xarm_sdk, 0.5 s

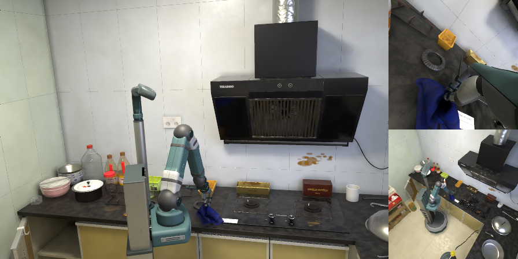R 308 383 102, 0 0 -100, 57 82 0, 0, tips 16 36 125, 22 51 126, 4 48 124. Base. Camera -9 -1489 1041, 13 96 -23, 99 -15 -5
arm.set_servo_cartesian([307.8, 383.2, 102.2, -179.9, 0.2, 145.4])
arm.set_gripper_position(0)
arm.move_thumb(16.4, 36.0, 125.0)
arm.move_index(22.0, 50.6, 125.7)
arm.move_middle(4.1, 48.1, 124.0)
base.move(0.0, 0.0, 0.0)

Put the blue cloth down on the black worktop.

arm.set_servo_cartesian([260.9, 406.5, 41.9, -180.1, -0.2, 151.5])
arm.move_thumb(19.3, 68.3, 110.1)
arm.move_index(18.3, 29.3, 114.9)
arm.move_middle(5.0, 40.9, 119.7)
base.move(-0.1, 0.0, 0.0)
